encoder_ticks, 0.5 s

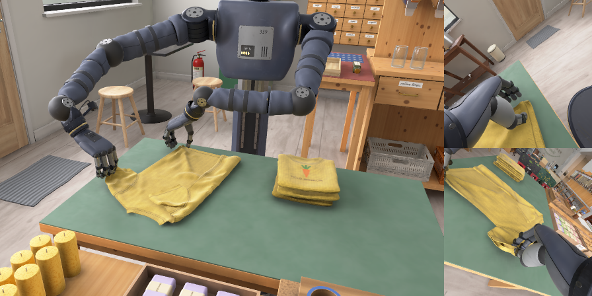R joints 61 58 -79 56 128 -69 -91, 539 -416 38, -3 7 -100, 29 96 6, 0, tips 15 52 120, 27 58 126, 5 52 123, -12 50 122, -28 52 109. L joints 55 -8 -92 85 66 -56 -10, 281 -241 28, -8 5 -100, 21 98 3, 37, tips 15 -21 124, 21 -73 125, 4 -73 125, -12 -73 122, -27 -75 109. Torso joints 697. Base. Camera 1471 15 583, -90 -8 -43, -11 99 3
2747,2713,1152,2682,3506,1262,1011,0,15,52,120,27,58,126,5,52,123,-12,50,122,-28,52,109,2679,1956,1005,3017,2804,1406,1932,37,15,-21,124,21,-73,125,4,-73,125,-12,-73,122,-27,-75,109,697,0,0,2048

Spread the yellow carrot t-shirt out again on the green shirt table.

2748,2713,1152,2684,3506,1262,1013,0,19,72,107,20,37,117,4,47,121,-12,51,122,-28,52,109,2668,1945,998,2992,2801,1418,1919,29,15,-25,124,21,-69,125,4,-70,125,-12,-70,122,-28,-73,109,697,0,0,2048
